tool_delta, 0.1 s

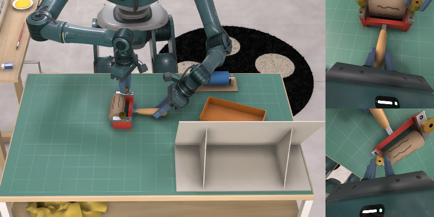R -112 1273 1440, -1 100 0, -45 0 -89, 23. L 2 1325 1373, -69 72 -12, 2 18 98, 25. Base. Camera 1344, 1 69 72, 100 -2 0

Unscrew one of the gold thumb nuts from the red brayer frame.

R500500499499500498477 L499501500499499500475 B500500500
